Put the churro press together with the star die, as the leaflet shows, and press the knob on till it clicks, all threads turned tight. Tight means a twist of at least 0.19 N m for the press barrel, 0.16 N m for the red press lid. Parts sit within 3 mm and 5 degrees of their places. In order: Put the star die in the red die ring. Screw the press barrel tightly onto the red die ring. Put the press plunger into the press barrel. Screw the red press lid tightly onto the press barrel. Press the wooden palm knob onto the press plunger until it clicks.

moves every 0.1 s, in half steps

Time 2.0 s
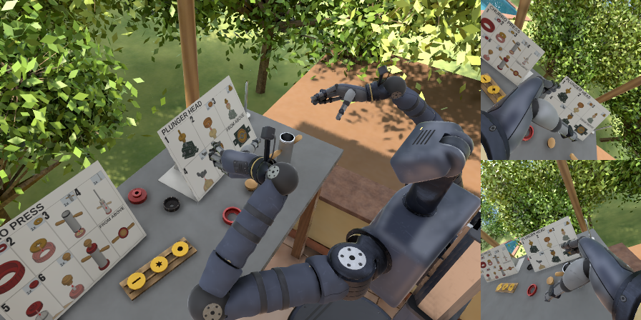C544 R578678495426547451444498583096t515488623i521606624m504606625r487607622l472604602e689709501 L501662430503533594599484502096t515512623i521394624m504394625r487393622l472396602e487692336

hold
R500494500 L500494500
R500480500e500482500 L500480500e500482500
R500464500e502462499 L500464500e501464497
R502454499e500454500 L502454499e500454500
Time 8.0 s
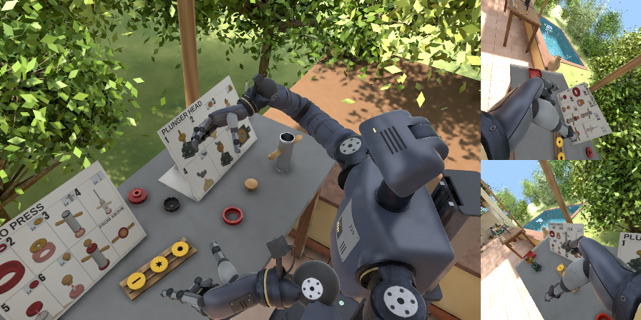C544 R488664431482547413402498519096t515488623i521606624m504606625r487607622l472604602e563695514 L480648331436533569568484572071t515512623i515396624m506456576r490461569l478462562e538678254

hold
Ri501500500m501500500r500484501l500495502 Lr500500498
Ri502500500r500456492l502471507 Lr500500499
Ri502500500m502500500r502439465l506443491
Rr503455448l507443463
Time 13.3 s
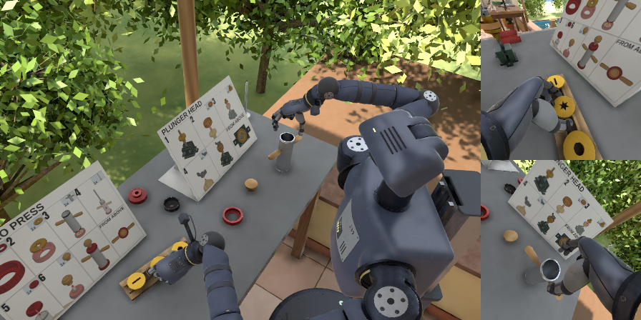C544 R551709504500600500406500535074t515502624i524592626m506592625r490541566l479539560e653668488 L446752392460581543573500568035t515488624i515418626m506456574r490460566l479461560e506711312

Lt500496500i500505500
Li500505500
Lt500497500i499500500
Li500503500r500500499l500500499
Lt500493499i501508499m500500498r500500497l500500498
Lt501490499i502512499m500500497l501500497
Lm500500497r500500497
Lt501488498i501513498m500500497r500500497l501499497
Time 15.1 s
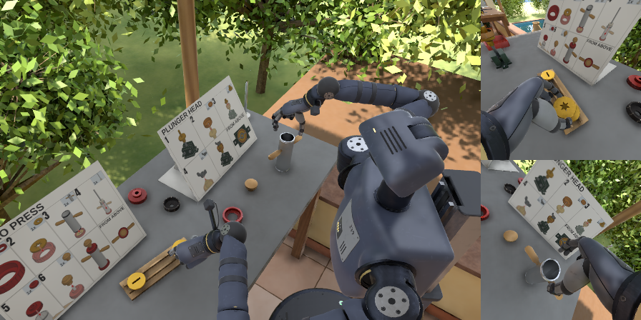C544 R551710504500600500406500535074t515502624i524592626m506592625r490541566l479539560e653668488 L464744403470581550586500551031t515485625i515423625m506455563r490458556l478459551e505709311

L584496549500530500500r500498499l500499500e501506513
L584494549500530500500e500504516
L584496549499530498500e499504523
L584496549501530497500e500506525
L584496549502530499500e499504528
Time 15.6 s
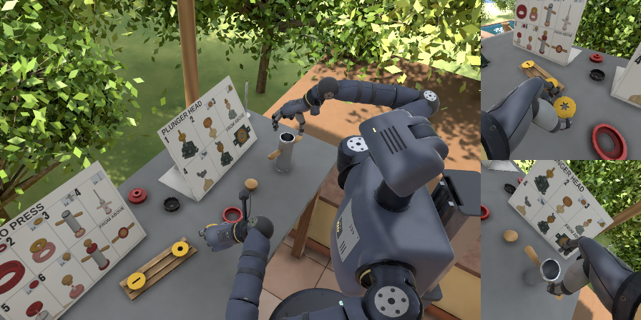C544 R551709504500600500406500535074t515502624i524592626m506592625r490541566l479539560e653668488 L488742417486581557597500525028t515483624i515425625m506455563r490457556l478458551e505711317

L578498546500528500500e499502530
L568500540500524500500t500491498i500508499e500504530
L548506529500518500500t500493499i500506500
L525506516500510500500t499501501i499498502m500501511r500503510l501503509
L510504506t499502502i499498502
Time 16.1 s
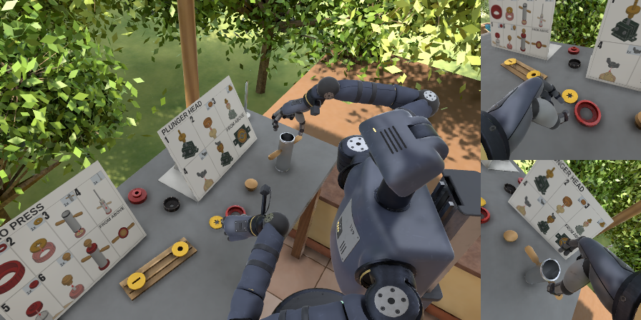C544 R551709504500600500406500535074t515502624i524592626m506592625r490541566l479539560e653668488 L501743426495581558600500509010t516471623i516435625m506457569r490459561l479460556e505712323

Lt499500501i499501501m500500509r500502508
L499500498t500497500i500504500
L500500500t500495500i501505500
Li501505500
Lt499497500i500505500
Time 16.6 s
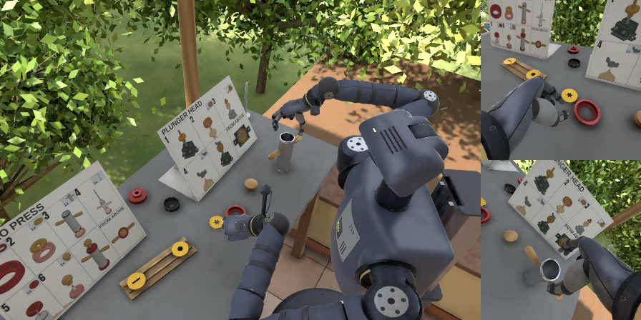C544 R551709504500600500406500535074t515502624i524592626m506592625r490541566l479539560e653668488 L502743426495581558600500509003t515467624i516441626m506456574r490460566l479461560e505712324

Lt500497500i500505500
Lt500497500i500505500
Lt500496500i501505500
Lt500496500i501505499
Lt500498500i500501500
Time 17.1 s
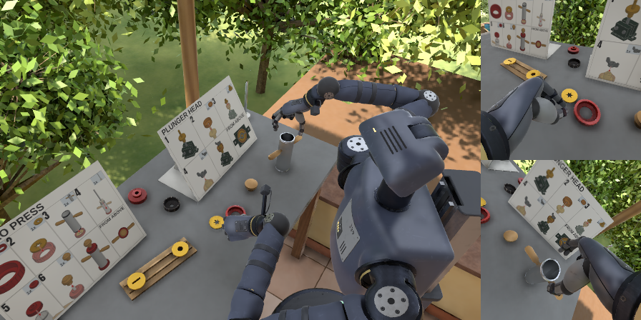C544 R551709504500600500406500535074t515502624i524592626m506592625r490541566l479539560e653668488 L502743426495581558600500509000t515462624i517448625m506456574r490460566l479461560e505712324

Lt499509503i498487503
Lt499527503i497467503
Lt501536501i499458499
Lt501535497i500463495
Lt501525496
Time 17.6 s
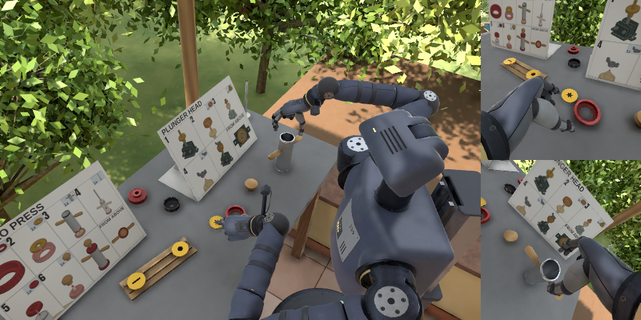C544 R551709504500600500406500535074t515502624i524592626m506592625r490541566l479539560e653668488 L502743426495581558600500509057t515502626i515404626m506456575r490460566l479461560e505712324

Lt500515497i501487497
hold
hold
hold
hold
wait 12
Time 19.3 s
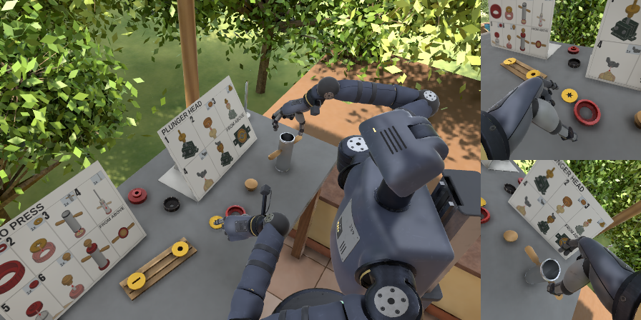C544 R551709504500600500406500535074t515502624i524592626m506592625r490541566l479539560e653668488 L502743426495581558600500509072t515512623i516394624m506456575r490460566l479461560e505712324

L496500502496504500500t499488502i499511502
L492500507491510500500t500484500i500517498
L487500509485518501500t500484496i500515496
L482502512480522502500t500490493i500508495
L481500515477524504500t501495501i500505500m500500499r500500499l500500499
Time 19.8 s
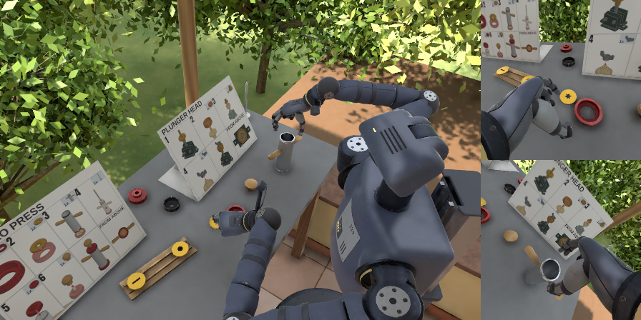C544 R551709504500600500406500535074t515502624i524592626m506592625r490541566l479539560e653668488 L498744428502588547600501494042t515492619i515414621m506456574r490460566l479461560e503707325

L480500518475526505500t500502502i500502496m500501500r500499500l500500499
L480502518475528505500t500499497m500501500r500500501l501500500e487456518
L479502516476528506500t500496496i500500501m500500499r500500501l501500500
L481502515477528508500t499498495i499499499m500499500
L481502515477526508500
